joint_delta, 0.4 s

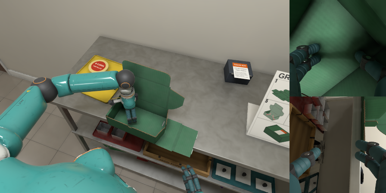R joints -29 27 0 117 111 -32 -93, 306 -240 809, 80 57 -20, 16 12 98, 62, tips 0 -40 145, 12 39 146, -12 39 146. L joints 73 36 -61 92 74 -93 -79, 462 73 879, 0 -2 -100, 83 56 -1, 61, tips 0 40 145, 12 -39 146, -12 -38 147. Torso joints 484. Base. Camera 25 -158 1633, 58 21 -79, 34 -94 0

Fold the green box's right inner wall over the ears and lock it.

R561506465459487521508501t500500500i500500500m500500500 L495499494502488508503502t500499500i500499501m500498501 T499 B500500500
